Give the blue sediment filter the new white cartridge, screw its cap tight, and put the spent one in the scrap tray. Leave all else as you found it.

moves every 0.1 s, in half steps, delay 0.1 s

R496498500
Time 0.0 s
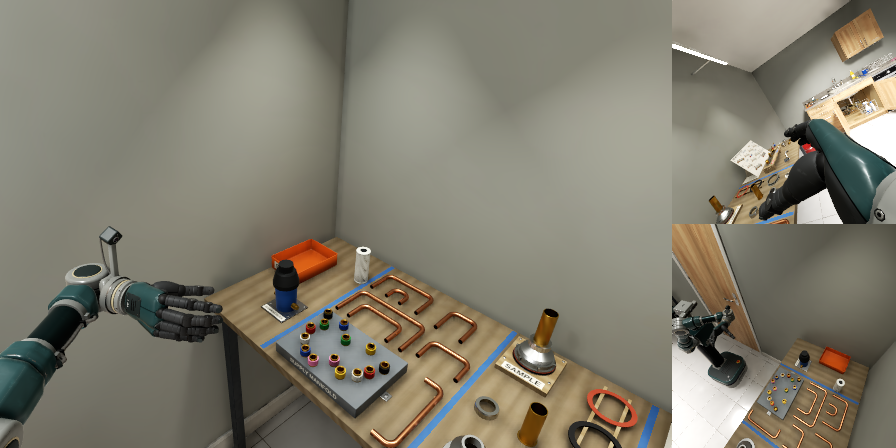C528 R451616395593520531536469412096t515488623i521606624m504606625r487607622l472604602e401616320

hold
R497492499e501494502
R497486499e501486502
R497478499e501478502
R496472500e501472502
R496464500e501466502
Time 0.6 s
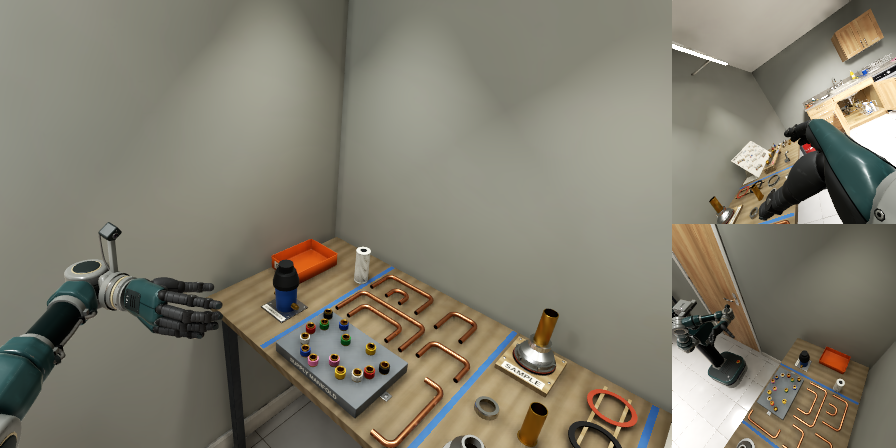C528 R451612395593520531536469412096t515488623i521606624m504606625r487607622l472604602e401611320

R496458500e501460502
R497452499e501458502
R497446499e499456503
R497446499e499456503
R495448498e501456502
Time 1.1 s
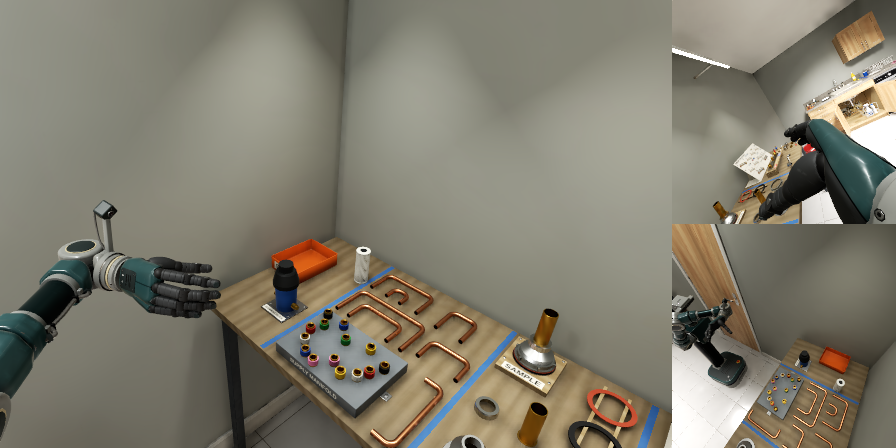C528 R451600395593521531536469412096t515488623i521606624m504606625r487607622l472604602e401600320

R496454500e501458502
R497456499e501458502
R497456499e501458502
R496456500e501458502
R496454500e501458502
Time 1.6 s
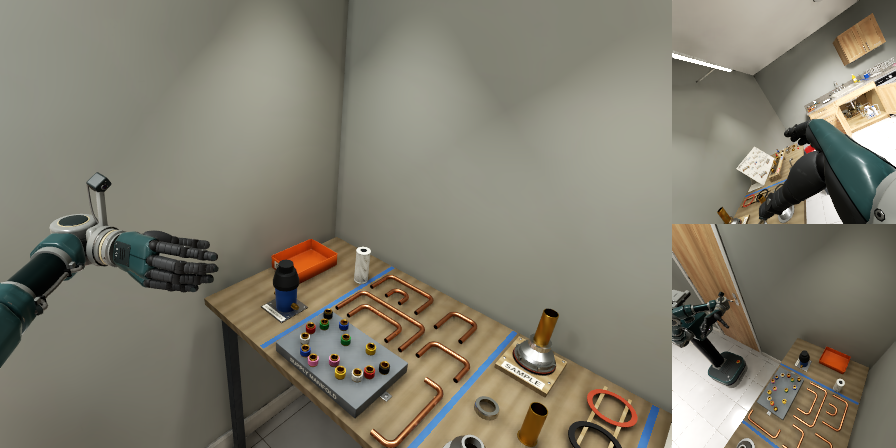C528 R451589395593520531536469412096t515488623i521606624m504606625r487607622l472604602e401589320

R496456500e501458502
R496454500e501458502
R497456499e501458502
R497458499e501458502
R495456498e501458502
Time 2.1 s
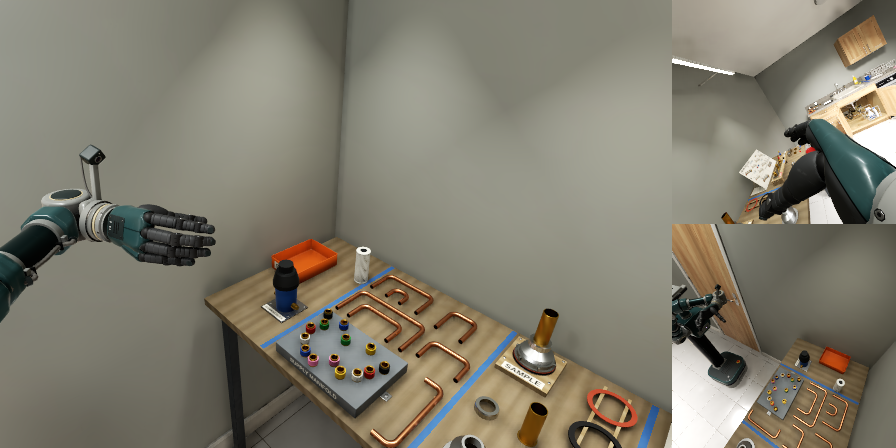C528 R451577395593520531536469412096t515488623i521606624m504606625r487607622l472604602e401578320

R495454498e501458502
R496454500e501458502
R497458499e502458504
R496458500e502458504
R496456500e501458502
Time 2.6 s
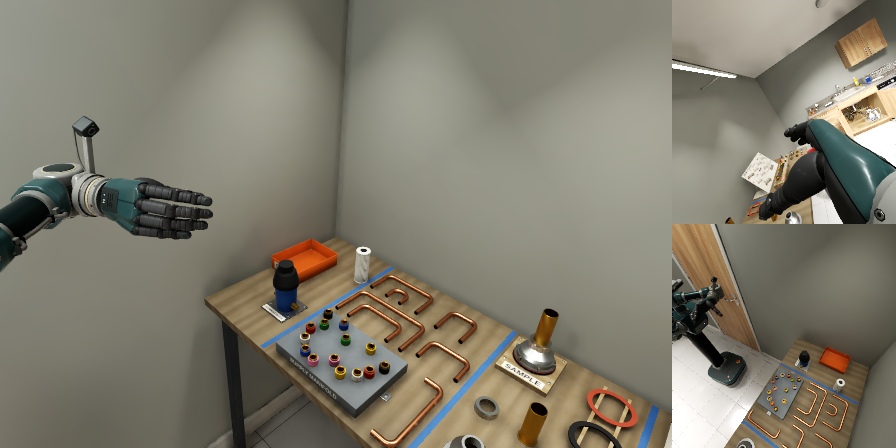C528 R451566395593520531536469412096t515488623i521606624m504606625r487607622l472604602e401567320

R496454500e501458502
R497456499e501458502
R497454499e501458502
R496456500e501458502
R495454498e501458502
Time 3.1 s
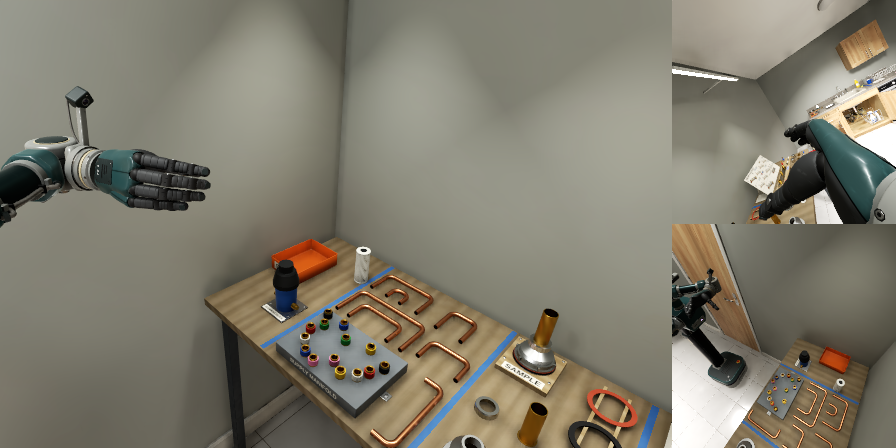C528 R451555395593520531536469412096t515488623i521606624m504606625r487607622l472604602e401555320

R495458498e501458502
R496456500e501458502
R496456500e502458504
R496456500e502458504
R497456499e501458502
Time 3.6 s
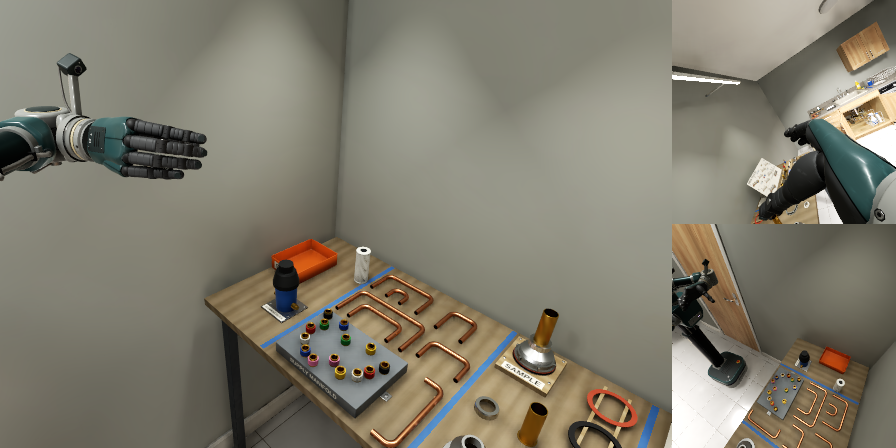C528 R451544395593520531536469412096t515488623i521606624m504606625r487607622l472604602e401544320

R497456499e501458502
R495454498e499458503
R495456498e501458502
R496456500e501458502
R496456500e502458504
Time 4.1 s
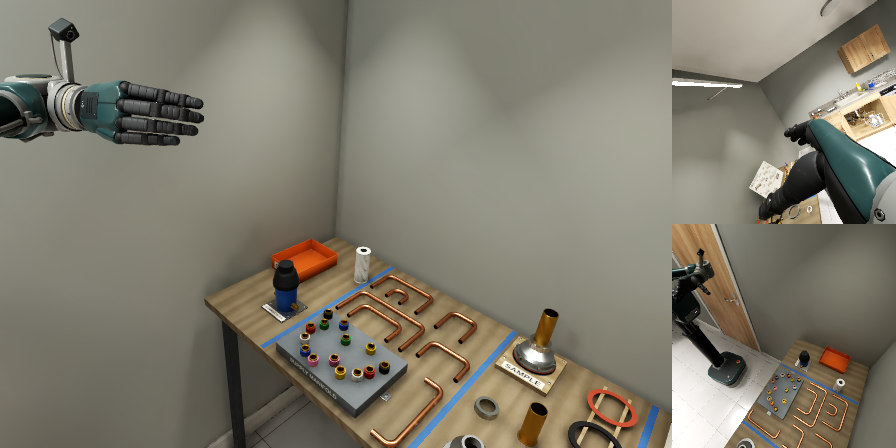C528 R451533395593520531536469412096t515488623i521606624m504606625r487607622l472604602e401533320

R496456500e502458504
R496458500e502458504
R495464498e503458503
R495470498e503462503
R496476500e502472504
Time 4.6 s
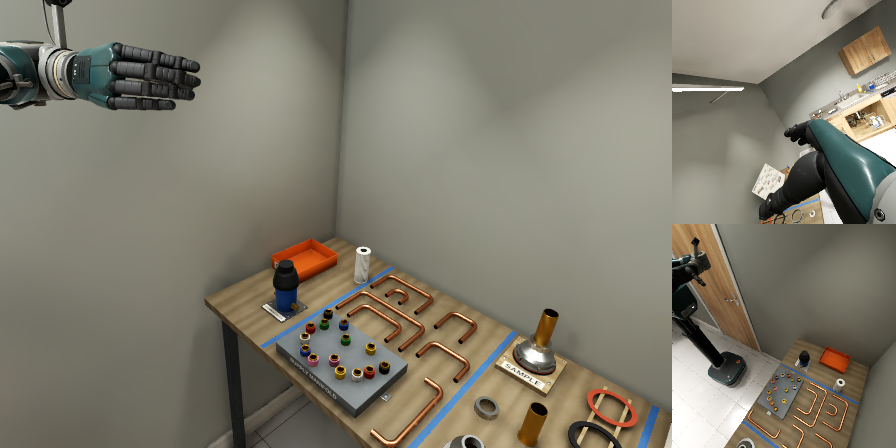C528 R451522395593520531536469412096t515488623i521606624m504606625r487607622l472604602e401522320

R496484500e500486504
R496492500e499496503
hold
hold
hold
E498512
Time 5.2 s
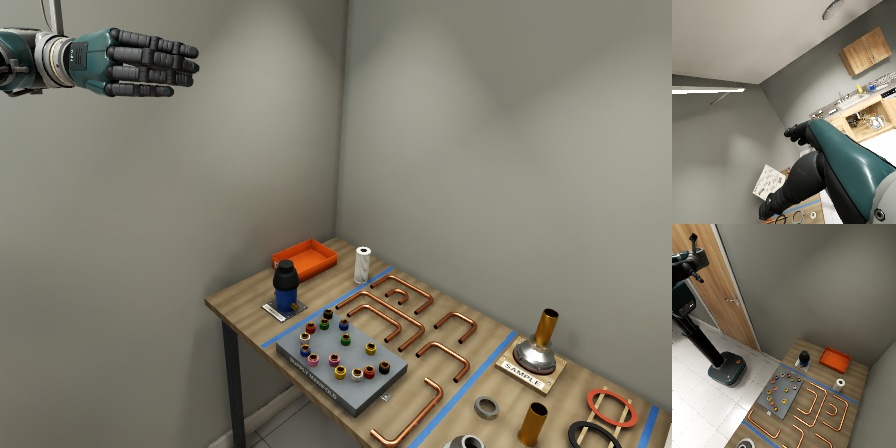C528 R451520395593520531536469412096t515488623i521606624m504606625r487607622l472604602e401520320

E495538
E491572
E488601
E486614
E486608
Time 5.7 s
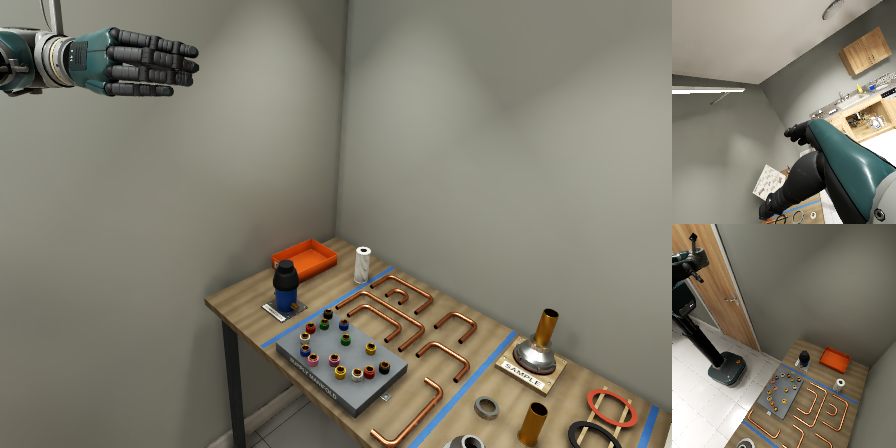C528 R451520395593520531536469412096t515488623i521606624m504606625r487607622l472604602e401520320

E489582
hold
hold
hold
hold
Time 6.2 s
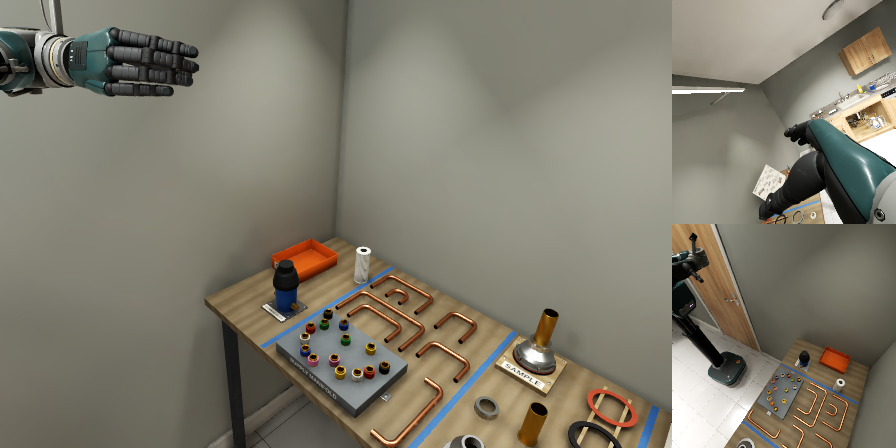C528 R451520395593520531536469412096t515488623i521606624m504606625r487607622l472604602e401520320

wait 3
B501500500
B504500500
B508501500
B513502500
B518502500
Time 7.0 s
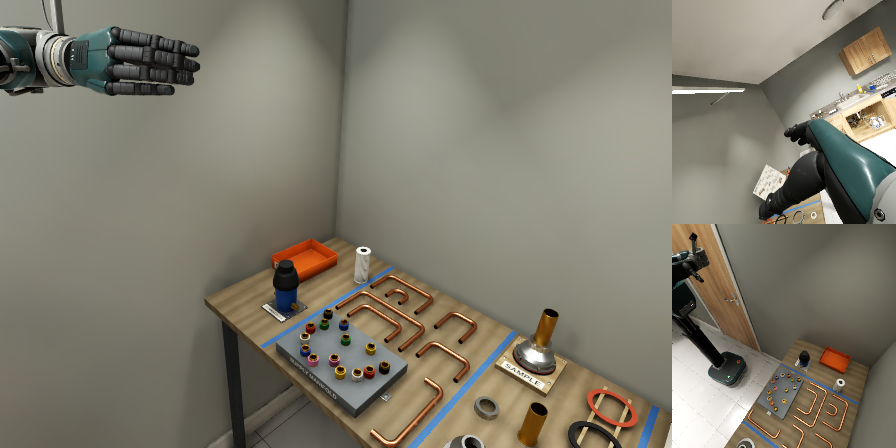C528 R452520396593520531536469412096t515488623i521606624m504606625r487607622l472604602e402520323

B523502500
B528503500
B532503500
B536503500
B539504501
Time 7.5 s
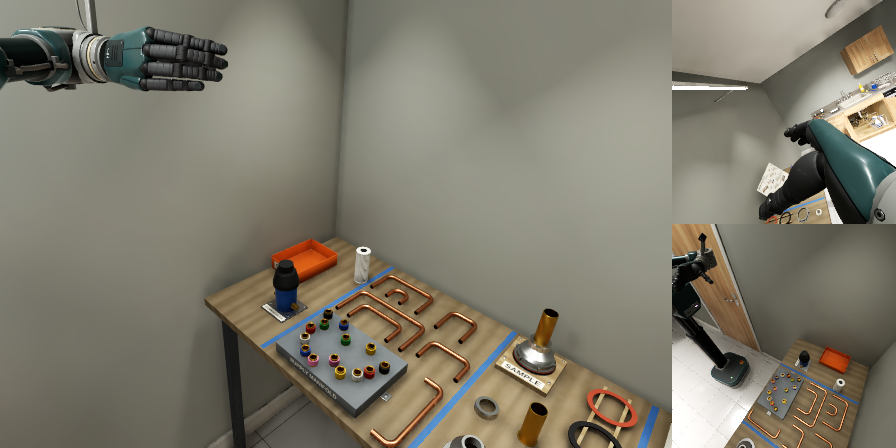C528 R459520408593520531536469412096t515488623i521606624m504606625r487607622l472604602e410520336

B542505500
B545505500
B548504500
B551505501
B553505500
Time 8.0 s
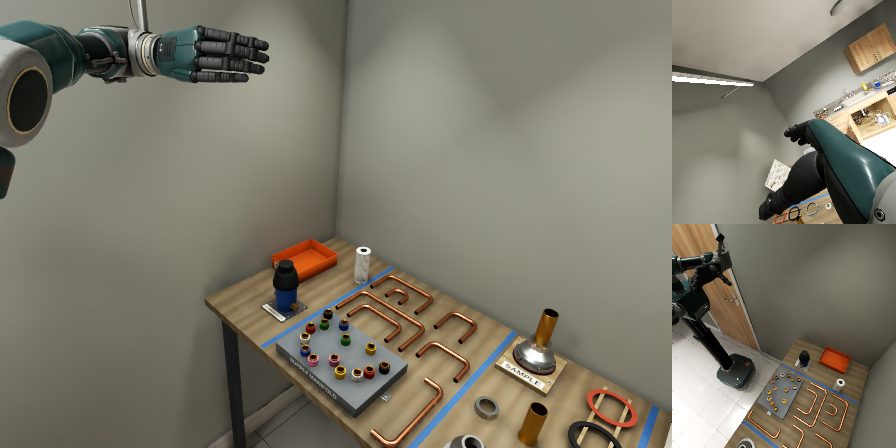C528 R470520428593520531537469412096t515488623i521606624m504606625r487607622l472604602e422520356

B555505500
B556505500
B557506501
B557506500
B557506500
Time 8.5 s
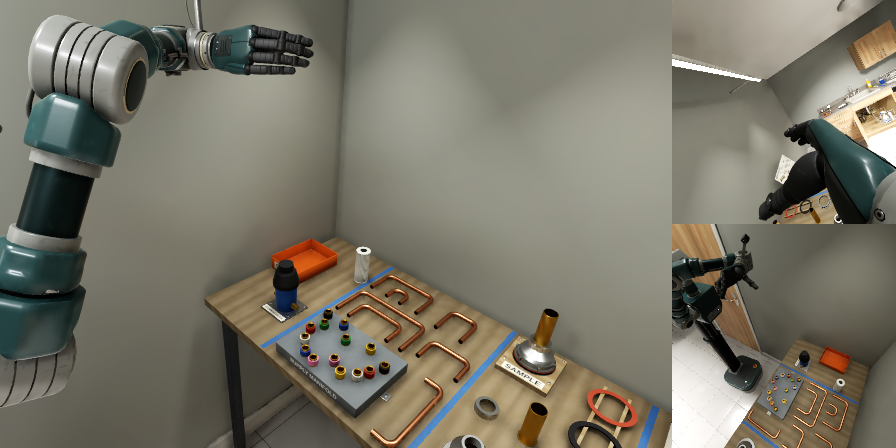C528 R485520453593520531537469412096t515488623i521606624m504606625r487607622l472604602e436520381

B556506500
B556506501
B555505500
B554505500
B551505500
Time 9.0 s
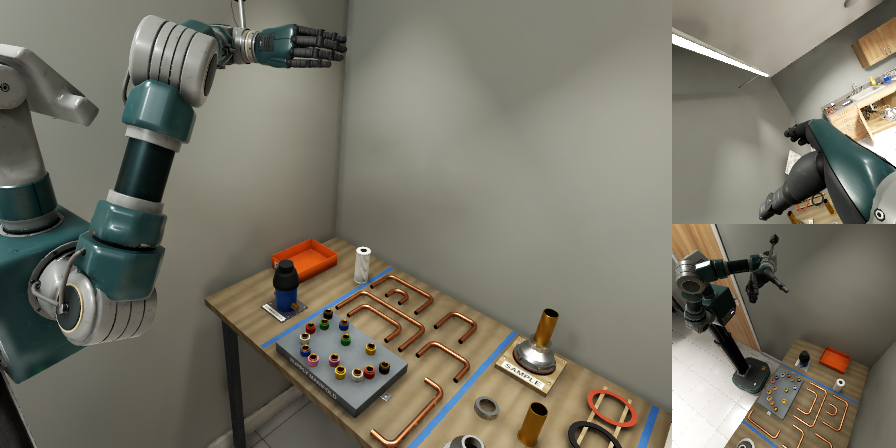C528 R499520479593520531537469412096t515488623i521606624m504606625r487607622l472604602e451520406

B549505501
B546505500
B544505500
B540504500
B536503500
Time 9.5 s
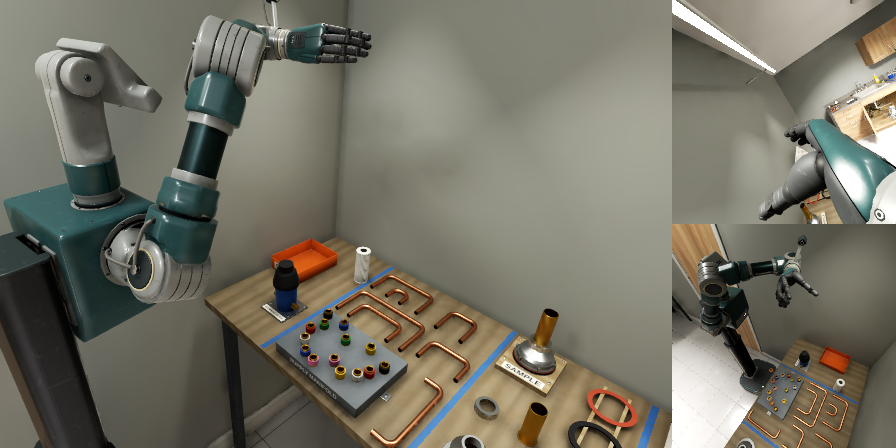C528 R511520500593520532537469412096t515488623i521606624m504606625r487607622l472604602e462520427

B532503500
B528503500
B524503500
B520502500
B515501500
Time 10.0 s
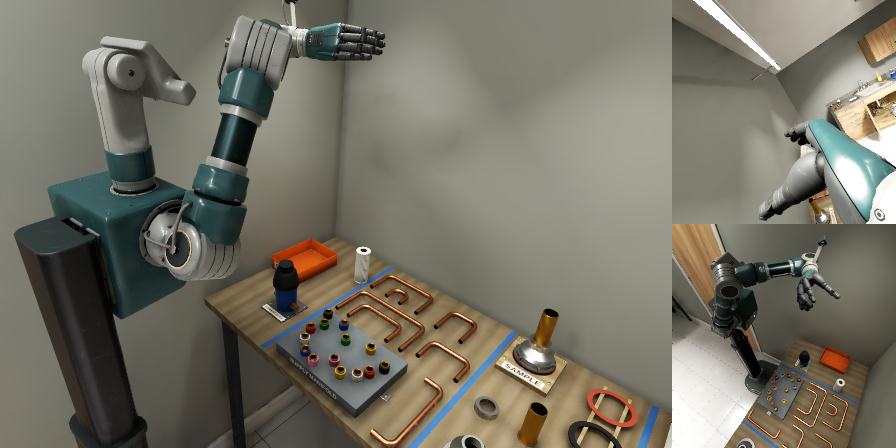C528 R519520513593520532537469412096t515488623i521606624m504606625r487607622l472604602e469519439

B510501500
B505500500
hold
hold
hold
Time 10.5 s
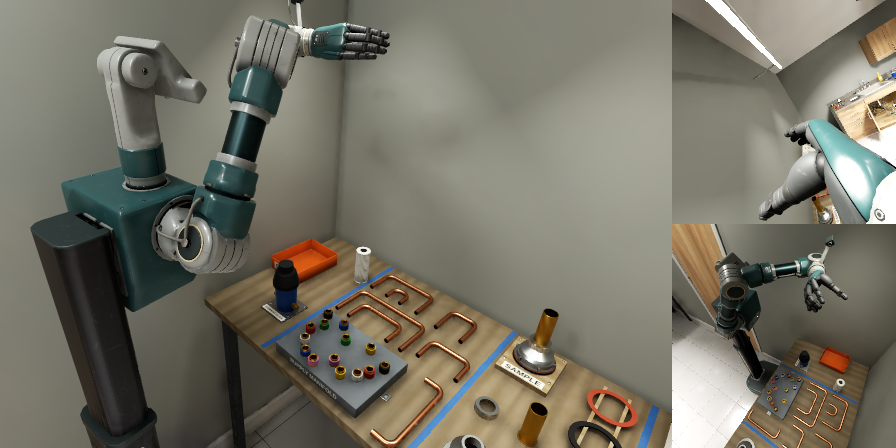C528 R520520516593520532537469412096t515488623i521606624m504606625r487607622l472604602e471519441

hold
hold
hold
hold
hold
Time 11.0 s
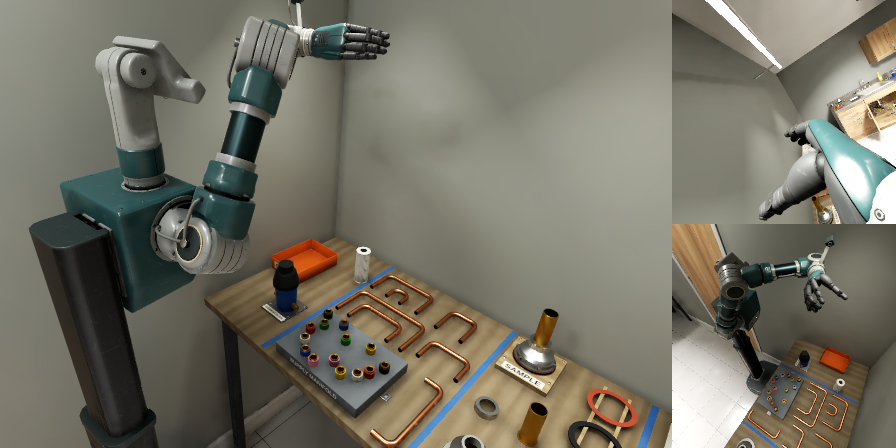C528 R521520516593520532537469412096t515488623i521606624m504606625r487607622l472604602e471520441

hold
Rr500498500
Ri501500500m501500500r500475500l501490505
Ri502500500m502500500r501445484l504460505
Rr502440459l507438484
Ri502500500r503460446l506447457
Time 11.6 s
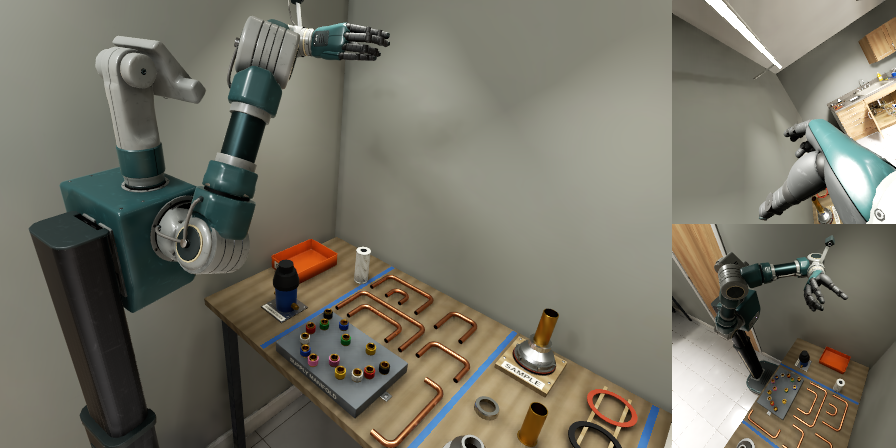C528 R521520516593520532537469412096t515488623i523605624m506606625r488554606l476564607e471520441

Rr502486461l503475454
Rl500497473
Rr500500495l500501491
R496502500t500503501i500494501m500497500l501500497
R491510500500500504500t500509501i500488501m500491500
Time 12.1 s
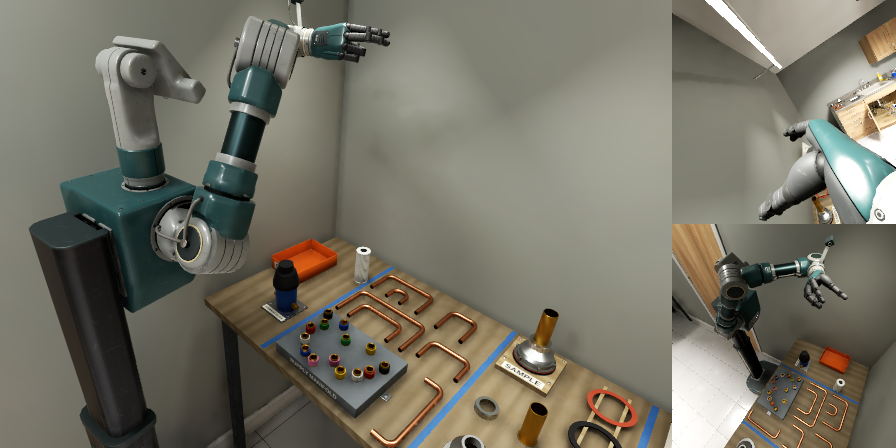C528 R521520516593520532537469412096t515488623i524604625m506606625r490540566l479539561e471520441

R487522501502500508500t500511501i500486501m500488500e515508506
R479540500504500516500t500512500i500488500m500488500l500500499
R475558500506500524500t500510500i500496500m500489500
R468576499507502533500t500505500i500497500m500495500e500504509
R462590498508502539500t500503500i500500499m501500500e496502509
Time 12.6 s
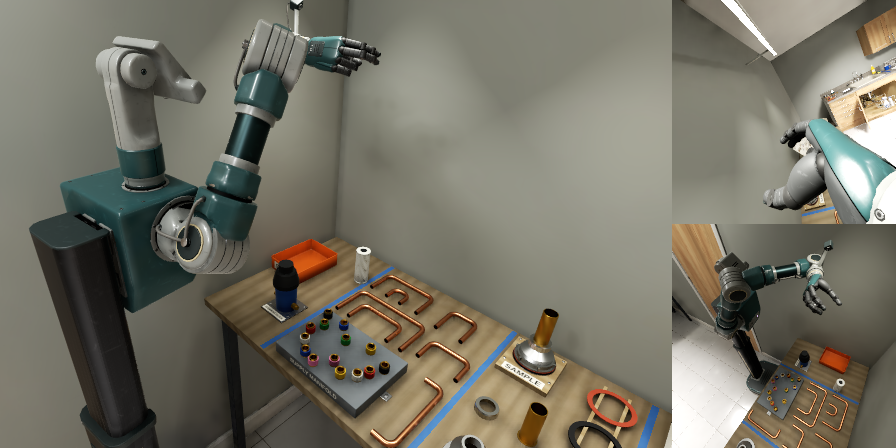C528 R516533516588535532541479411070t515504624i524589626m506589625r490540566l479539560e473521442

R456600499509504541500t500510500i500495500m500497500r500501499l500500499e503506510
R457604501510504543500t500502500i500499500m500498500r500501500l501500500e518512513
R462608501509506545500t500509500i500496500m500494499r500500499l500500499e531518515
R462606501507506546500t500496500i500502500m500499500r500500501l500500501
R461606499507506546500t500497500
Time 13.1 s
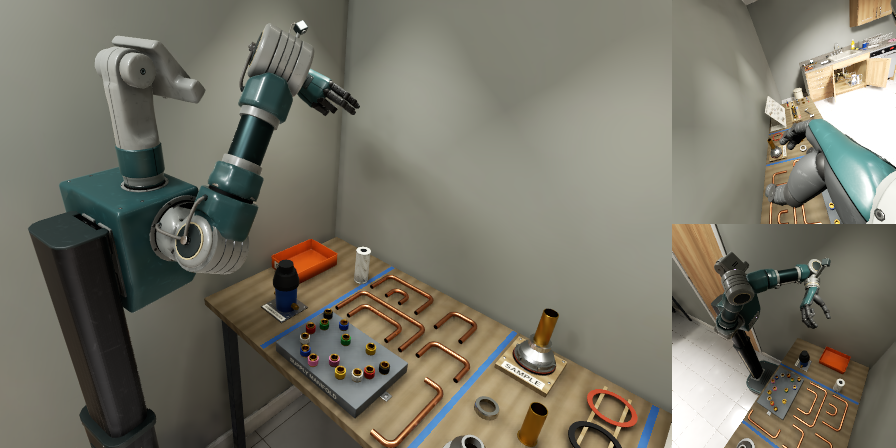C528 R506560516571563533541502409059t515511624i524585625m506585625r490540565l479539559e478524445

R459606500507506546500i500502500
R461606499505508547500m500501500
R461606499505508547500
R462608501504508548500e547538515
R462608501503510546500
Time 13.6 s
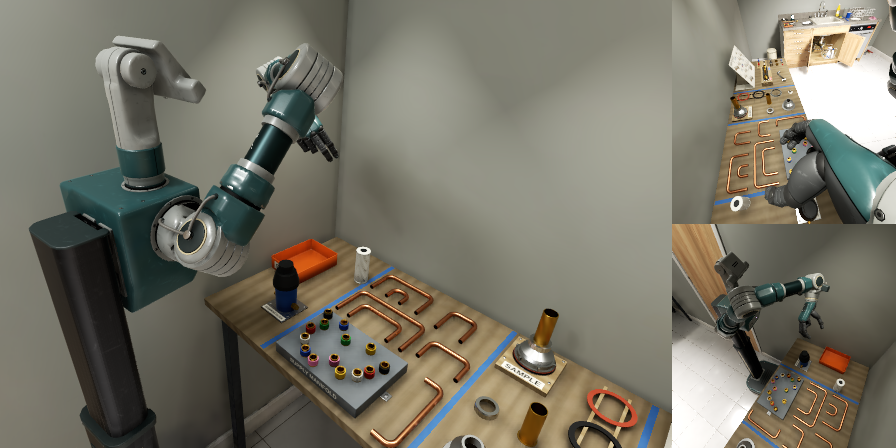C528 R496589516542584533530522407066t515507624i524587625m506587625r490540566l479539560e490532449

R461608499503510544500
R459608500503510542500
R461608499502512538500
R460608502500514530500
R459608500495514523500
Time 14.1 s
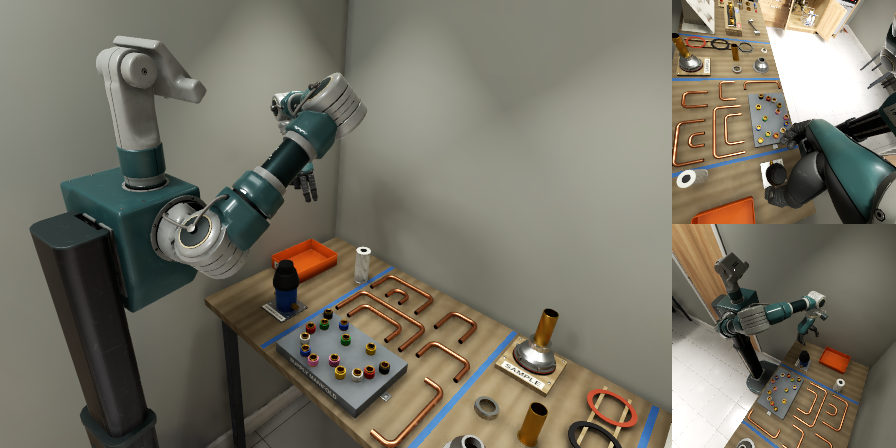C528 R485618516515594532511531405066t515507624i524587625m506587625r490540566l479539560e502546453

R458610503490514519500
R458610503486516517500
R459608504482518512500e504592557
R458606503476518511500e498604558
R461604503474516512500
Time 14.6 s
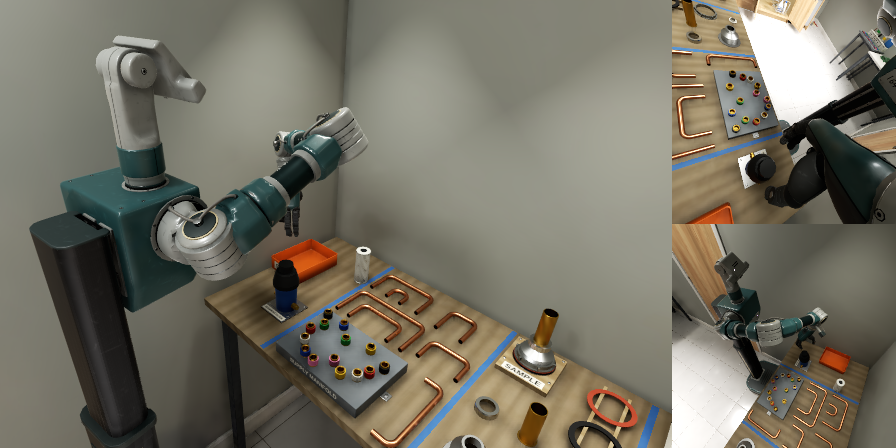C528 R475646517505599516493517402066t515507624i524587625m506587625r490540566l479539560e503566466

R465590503477514508500
R470572503481512506500
R476552502487508505500
R485536501492506502500
R493516499
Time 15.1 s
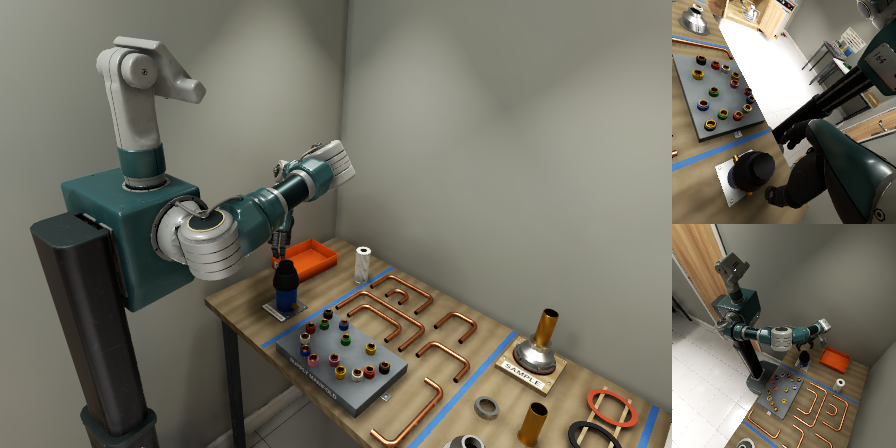C528 R468664517500600500483500401066t515507624i524587625m506587625r490540566l479539560e498582475

hold
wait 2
R497500499
hold
R495500498
hold
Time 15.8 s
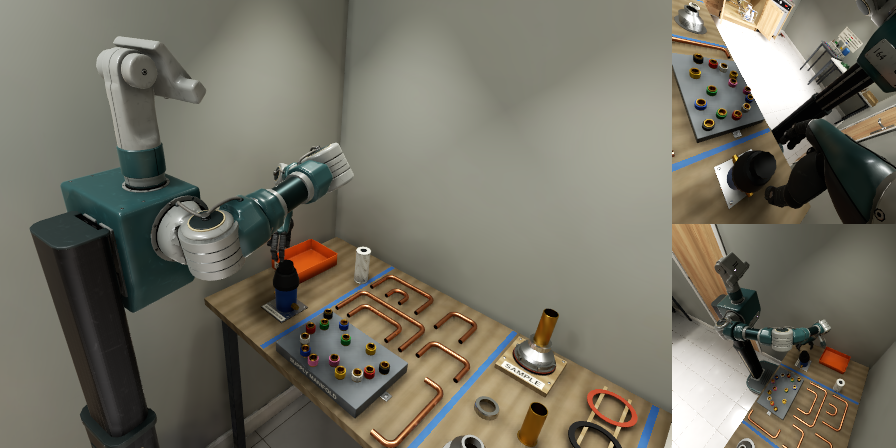C528 R468665517500600500483500402066t515507624i524587625m506587625r490540566l479539560e498583476

hold
hold
R501506497
R505516497
R510528497
R511536499
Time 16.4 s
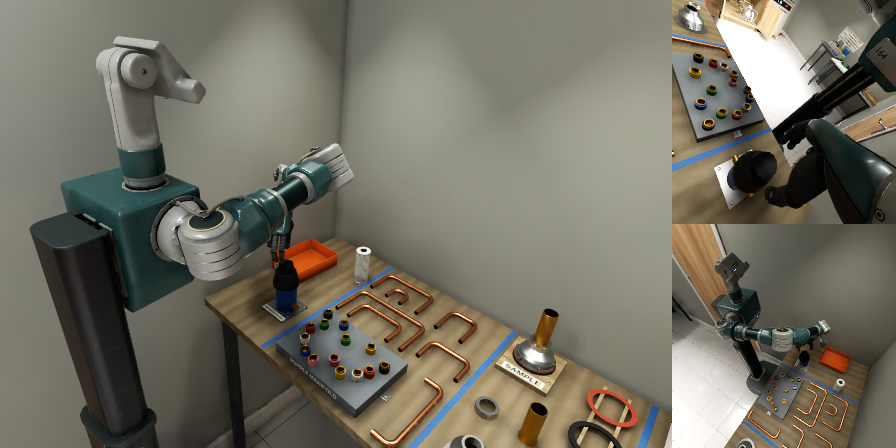C528 R469667517500600500483500402066t515507624i524587625m506587625r490540566l479539560e498585476

R509538500500500500500
R504534498e506540499
R499524498
R497514499
R497506499
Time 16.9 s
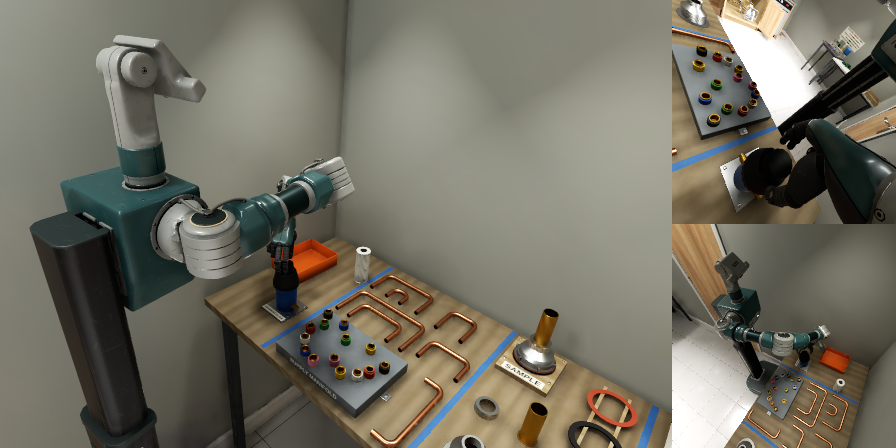C528 R471675516500600500483500402066t515507624i524587625m506587625r490540566l479539560e499592476

hold
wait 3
Rt500503500i500497500m500497500
Rt500505500i500495500m500495500
Ri500495500m500495500
Rt500505500i500495500m500495500
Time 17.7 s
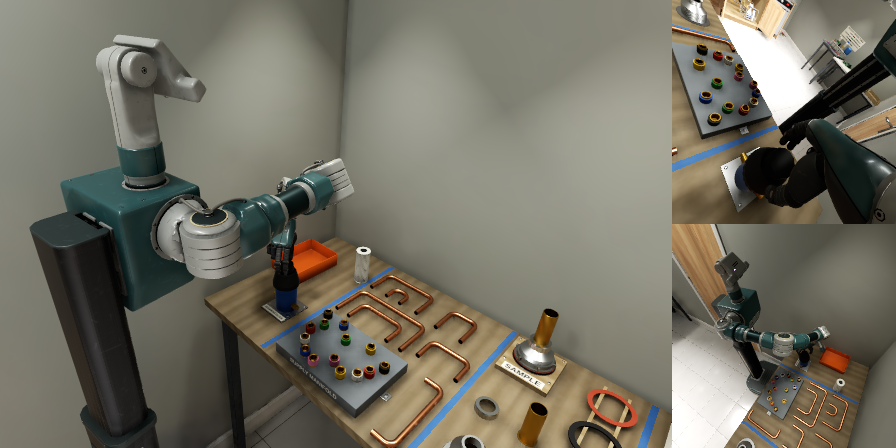C528 R471676516500600500483500402059t515510624i524584625m506584625r490540566l479539560e499592476

Rt500504500i500495500m500495500
Rt500504500i500495500m500495500
Rt500504500i500495500m500495500
Rt500504500i500495500m500495500
Rt500504500i500495500m500495500
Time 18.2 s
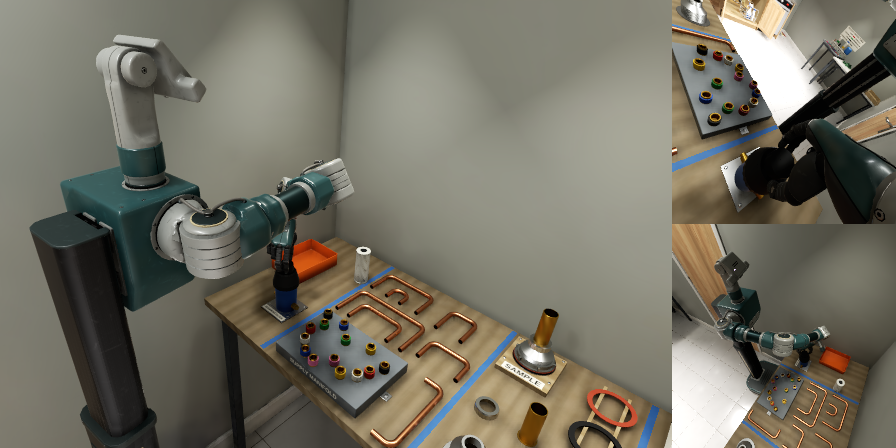C528 R471676516500600500483500402046t515516624i524577625m506577625r490540566l479539560e499592476

Rt500504500i500501500m500501500
Rt500504500i500501500m500501500
Rt499500500i500499500m500499500
Rt501516496i499490498m500489497r500500498l500500498
Rt503533489i498481496m500481494r500500497l501500497
